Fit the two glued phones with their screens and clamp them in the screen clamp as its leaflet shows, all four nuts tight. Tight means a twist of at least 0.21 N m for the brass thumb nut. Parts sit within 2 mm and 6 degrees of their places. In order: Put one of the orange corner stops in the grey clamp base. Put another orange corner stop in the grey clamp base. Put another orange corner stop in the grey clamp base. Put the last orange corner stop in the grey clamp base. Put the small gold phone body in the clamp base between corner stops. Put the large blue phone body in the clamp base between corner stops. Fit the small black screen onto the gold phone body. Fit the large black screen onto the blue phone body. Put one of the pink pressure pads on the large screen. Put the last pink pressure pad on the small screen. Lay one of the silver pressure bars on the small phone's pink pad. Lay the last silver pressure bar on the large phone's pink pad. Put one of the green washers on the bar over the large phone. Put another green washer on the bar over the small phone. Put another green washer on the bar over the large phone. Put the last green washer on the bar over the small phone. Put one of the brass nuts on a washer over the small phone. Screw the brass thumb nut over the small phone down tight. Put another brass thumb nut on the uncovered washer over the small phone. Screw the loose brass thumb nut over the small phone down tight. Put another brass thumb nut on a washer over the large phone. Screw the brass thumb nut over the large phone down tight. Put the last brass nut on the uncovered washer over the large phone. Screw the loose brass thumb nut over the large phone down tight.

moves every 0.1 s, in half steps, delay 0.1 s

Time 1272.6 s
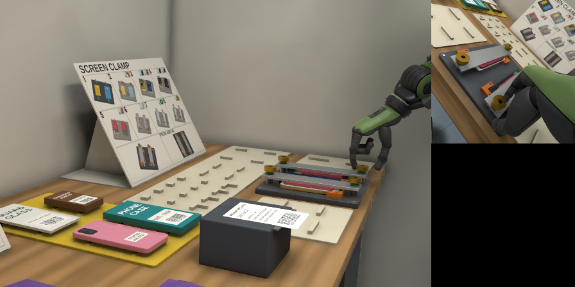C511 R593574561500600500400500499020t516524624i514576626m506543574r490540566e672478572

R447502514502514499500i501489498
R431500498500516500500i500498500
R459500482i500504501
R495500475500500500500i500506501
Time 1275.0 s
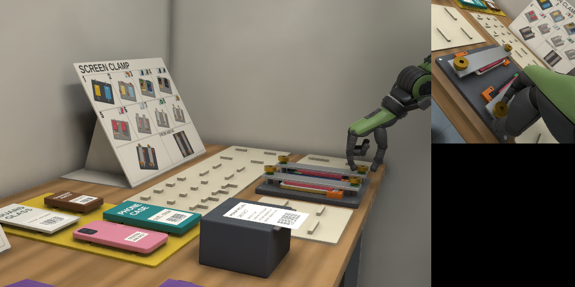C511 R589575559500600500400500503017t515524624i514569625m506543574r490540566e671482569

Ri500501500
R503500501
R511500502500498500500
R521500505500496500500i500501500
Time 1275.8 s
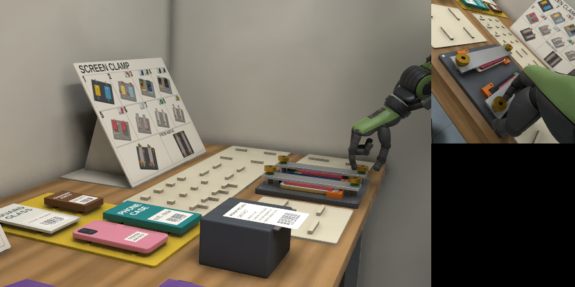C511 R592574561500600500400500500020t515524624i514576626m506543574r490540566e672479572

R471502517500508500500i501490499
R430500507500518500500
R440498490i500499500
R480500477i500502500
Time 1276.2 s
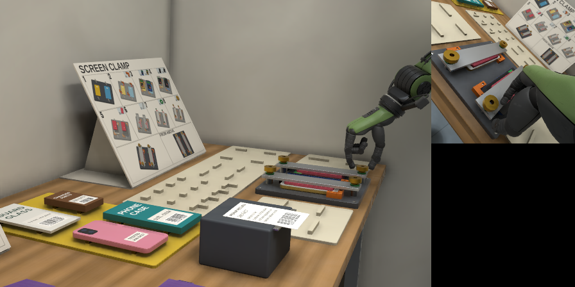C511 R588575564500600500400500504016t515524624i515567625m506543574r490540566e668481574

R509500477500498500500
R513500479
R518500480500496500500t507500501
R520500484500494500500t508500501
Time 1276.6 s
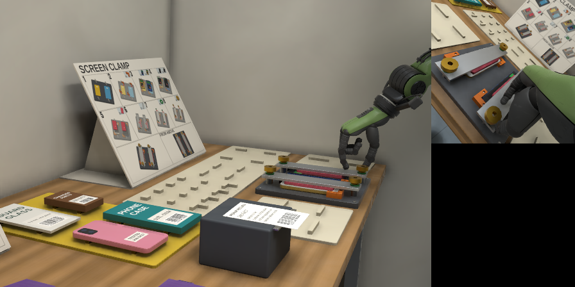C511 R586575561500600500400500505017t509524624i515569625m506543574r490540566e669483570

R514498488t508501501
Rt502500500
Rt499500500
hold
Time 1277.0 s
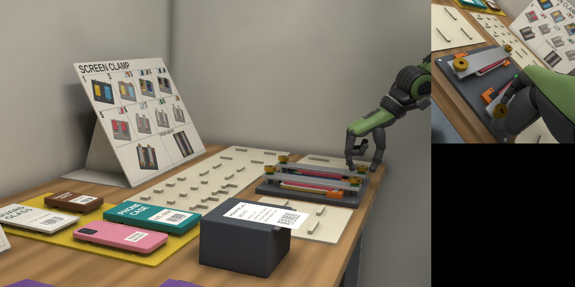C511 R589575558500600500400500503017t517524625i515569625m506543574r490540566e671482568

R503500501t498500500i500501500
Rt499496500i500506501m500500504
Rt499485502i502517503m499505523
Rt499473501i505527501m498528544
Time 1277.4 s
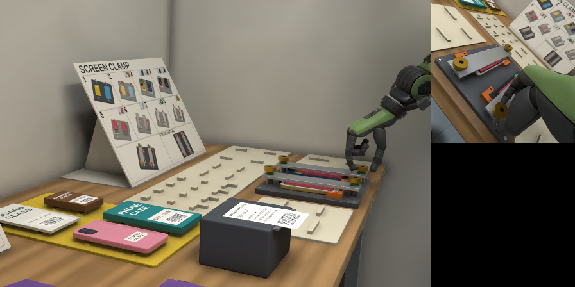C511 R589575559500600500400500503019t515523625i516571625m506543575r490540566e671482568

Rt500471499i506526499m498551545
Rt500478496i506520496m498556527
Rm501539511
Rm502520500
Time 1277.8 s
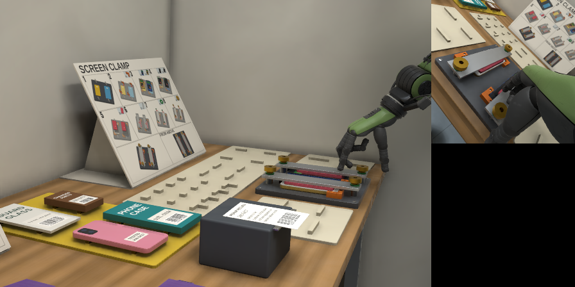C511 R589575559500600500400500503086t515493624i521601626m504587625r490540566e671482568

Ri501501500
hold
Rm501501500
R499500498501498502500t500511502i500492501m501495500
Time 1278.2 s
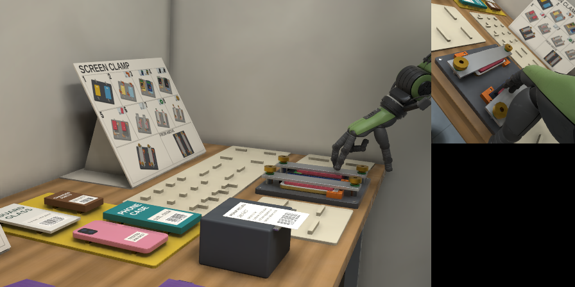C511 R589575559500600500400500503096t515488623i524606624m506606625r490540566e671482568

R501500497508486502500t500518502i500488501m500488500
R501500494517476503500i500487500m500488500
R503500493521470505500t500512500i500489500m500488500
R503500493522468504500t500511500i500488500m500488500
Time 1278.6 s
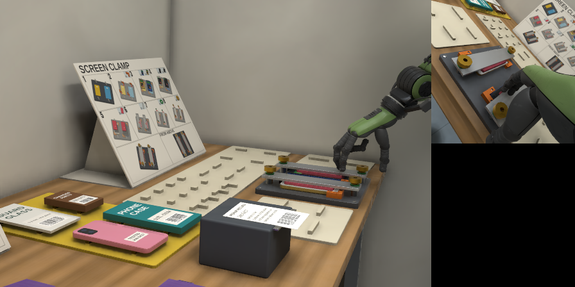C511 R589575558499600506400499494077t515503625i523594625m506596625r490540566e671482567

R502500496522468504500t500513500i500487500m500488500
R502500496523468506500t500512500i500488500m500488500
R503502498522468507500t500503500i500494500m500488500
R503500498522470507500t500502500i500495500m500495500
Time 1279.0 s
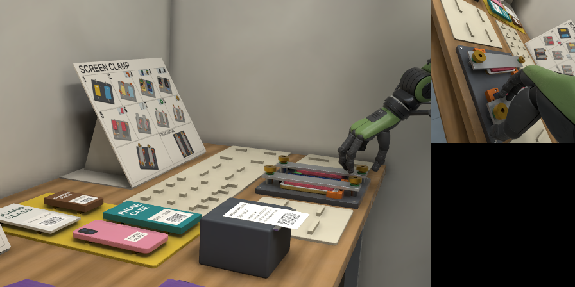C511 R589575558492598521404498471049t515517625i523579625m506582625r490540566e672482565

R503500498521470510500t500502500i500496500m500495500
R505500497520472511500t501509499i500495500m500497499r500500499
R503500498512484507500t500502500i500498500m500497500r500500501
R502500499t501511498i500494499m500494499r500500499
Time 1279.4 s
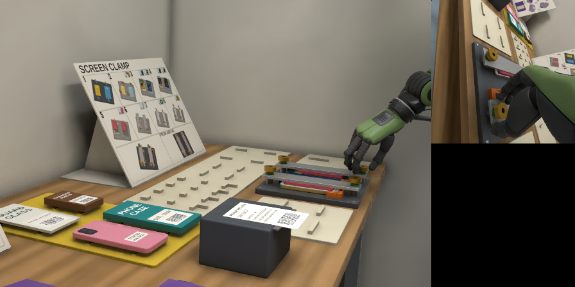C511 R589575558480593532413498452038t515520625i523573625m506574625r490540566e674482563

Rt500498500i500501500m500500501r500500501
R500500500500500500500t500499500i500501500m500500501
Ri500501501m500501501
R500500500t500503500i500496500m500494499
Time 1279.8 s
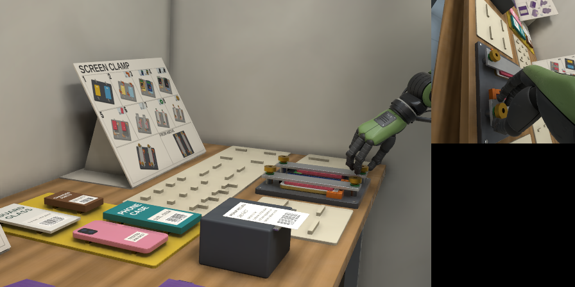C511 R590575558479592533414498450033t515524624i523571625m506572626r490540566e674482563

Rt500504500m500494499
Ri500494500m500494500
Rt500503500i500499500m500495500
Rt500503500m500495500
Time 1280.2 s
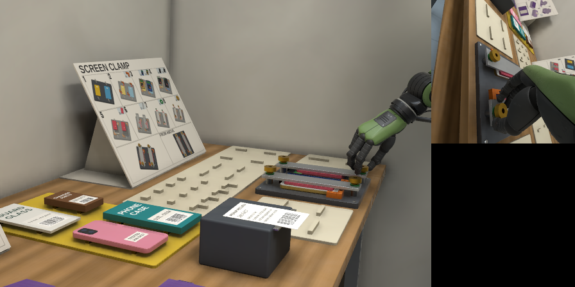C511 R589575558479592533414498449026t515526624i524569626m506566625r490540567e674482563

Rt500499500i500501499m500497499
Rt500507498i499493498m500496498r500500498
Rt500508498m500495498r500500497
R500500500499502498500t500509498i499492499
R498500501491512494500t500509498m500493498r500500497
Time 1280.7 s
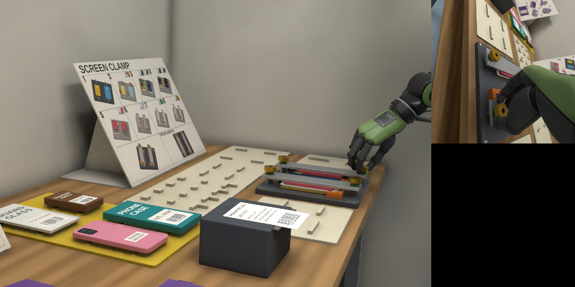C511 R590575558479592533414498450021t515528624i523565624m506565625r490540564e674482563

R497498502483524492500t501510497m500493497
R497498502479530490500t501511497i500495499m499491497r500501497
R495500503479530490500t502513497i500494499
R496500505478530493500m499490496r500501498
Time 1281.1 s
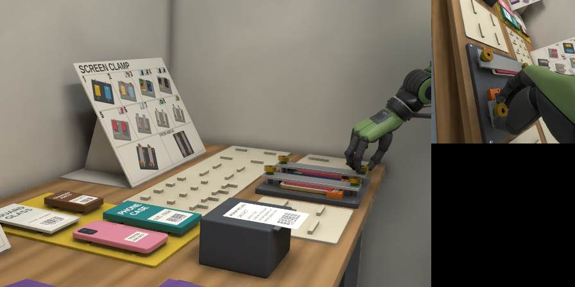C511 R589575558489596525407499464020t515529624i524564625m506565625r490541561e673482564

R498500504479530495500t502515496i499493498m500489496
R498500504478530496500t502517495
R498500504478532496500t502518495i498492498m499488496
R499500506476532497500t503519494i498492497
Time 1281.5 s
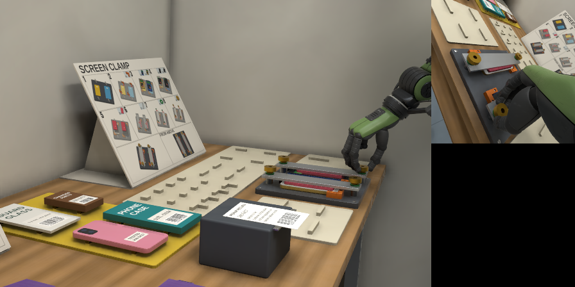C511 R589575558496599511401498485019t514529624i524562625m507564625r490542560e672482566

R499500506477530499500t504520493m499487495
R500502507476530500500
R500502507477530501500t504522493i499491497m500486495r500500499
R502502506475530502500t504523492i499490497
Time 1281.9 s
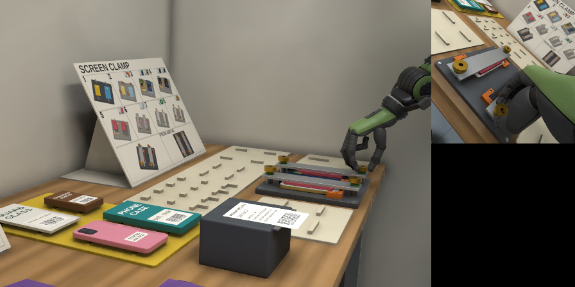C511 R589575558498600495400498507018t515529624i523562625m506564625r490542560e671481569

R502502506475528502500t504524491
R502502506476524504500t505526490i498490496m498485494r500501499
R503502505477522506500
R503502505476522507500t507528489i497489495m499484493
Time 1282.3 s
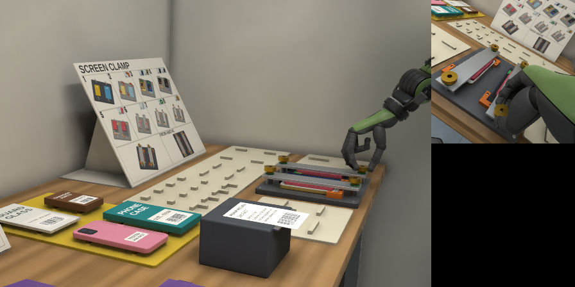C511 R589574558493598479403498525018t514529624i524561625m506564625r490542559e671480571

R505504507472522509500
R505504507471522510500t508529488i497487495m500483493r500500499
R505504507472520512500t507531488m498482493
R503504505483512507500t507531487i498486495
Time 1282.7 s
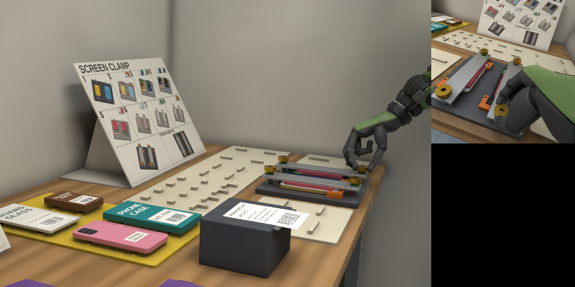C511 R589574559482591463408498539018t514530624i524562625m507564625r490542558e671479572

R502502503492506503500t508532486i498485494m498481492r500500499
Rt508534485i497485494
hold
Rt506526491i497489496m500486495
Rt502508498i500497499m500496499
